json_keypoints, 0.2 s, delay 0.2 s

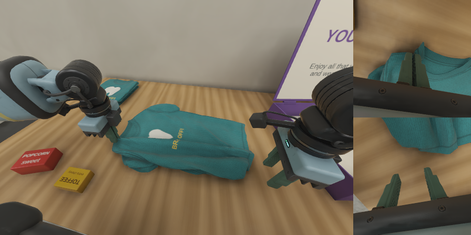R 411 -183 69, 0 0 -100, 99 -14 0, 43. L 444 278 39, 0 1 -100, 100 10 0, 3. Base. Head 12 42. Camera 241 18 360, 73 16 -67, 21 -98 0
{"right": {"points": [410.9, -182.8, 189.1, 379.8, -178.7, 69.1, 441.9, -187.2, 69.1]}, "left": {"points": [443.7, 277.3, 158.7, 455.4, 279.1, 38.7, 432.3, 276.8, 38.6]}, "base": [0.0, 0.0, 0.000], "head": [0.211, 0.733]}

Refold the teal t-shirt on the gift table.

{"right": {"points": [413.8, -181.4, 189.8, 384.3, -176.7, 69.8, 443.2, -186.3, 69.8]}, "left": {"points": [443.6, 277.2, 159.3, 453.9, 278.9, 39.4, 433.8, 276.9, 39.3]}, "base": [0.1, 0.1, 0.000]}
